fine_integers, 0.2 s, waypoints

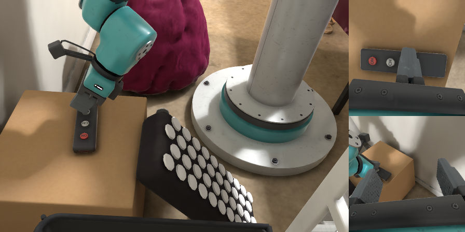R 511 -201 552, 95 15 -27, 17 -98 5, 94. L 662 -13 378, 58 -16 -80, -50 -84 -19, 0. Camera 786 485 852, -42 -56 -72, -83 55 6
51065,-20073,55220,-24429,-2553,-18629,9400,66229,-1323,37786,-28305,8712,-9938,0

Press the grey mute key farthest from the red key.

51067,-20071,55218,-24429,-2553,-18628,9400,66242,-1327,38445,-28304,8716,-9937,30
